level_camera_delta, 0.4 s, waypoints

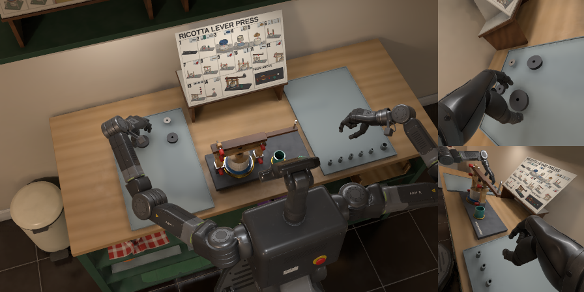R 500 1556 994, -36 93 -12, -82 -25 51, 15, tips 15 26 124, 15 69 125, 7 43 74, -10 41 66, -22 39 60. L -293 1660 1035, 0 100 0, -50 0 -87, 71, tips 15 -4 125, 23 -90 125, 6 -89 125, -10 -40 66, -21 -39 60. Base. Camera 1708, 1 86 51, 100 -1 0

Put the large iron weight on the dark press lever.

R498500500500500500501t500500500i500500500m500500500r500500499l500500500 L498500501500500500501t500500500i500500500r500500500l500500500 B500500500
